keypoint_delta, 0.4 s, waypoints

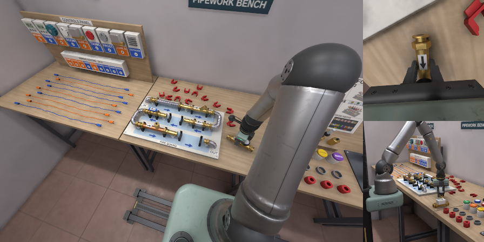R 319 689 363, 0 100 0, 58 0 81, 25. Base. Camera 708, 0 81 59, 100 0 0

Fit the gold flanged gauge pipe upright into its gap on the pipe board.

R499482500506500508494500492
